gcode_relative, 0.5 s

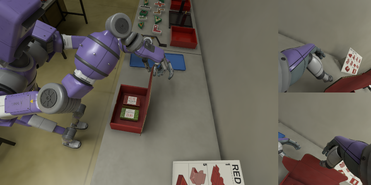R 677 50 1112, 17 0 -98, 98 -1 17, 25, tips 15 27 125, 21 67 125, 4 67 125, -13 67 121. L 738 177 943, 2 -95 -31, -100 -2 0, 73, tips 15 -3 125, 21 -91 126, 4 -91 126, -13 -92 122. Base. Camera 644 -351 1528, -3 55 -83, 99 14 6

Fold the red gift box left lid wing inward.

T1 G91 G1 X-0.3 Y1.4 Z-60.5 A0.0 B0.0 C0.0 S15.0
T1 M100 (thumb) 0.2 8.2 -1.2
T1 M100 (index) 0.0 -4.1 0.0
T1 M100 (middle) 0.0 -4.1 0.0
T1 M100 (ring) 0.0 -5.2 0.0
T2 G91 G1 X-4.1 Y0.3 Z0.1 A0.0 B0.0 C0.0 S73.5
